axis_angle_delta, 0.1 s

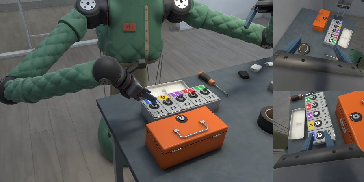R 660 -67 115, -15 73 -67, 98 20 0, 36. L 620 355 333, 45 -62 -65, -88 -41 -23, 110. Camera 1327 -270 606, -81 18 -56, 22 98 1

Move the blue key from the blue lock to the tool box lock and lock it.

right position: -0.2 1.1 -2.0; rotation: 0.69 -0.57 -0.45 0.1; gripper: 1.7
left position: 0.0 0.0 0.0; rotation: 0.64 -0.77 0.04 0.1
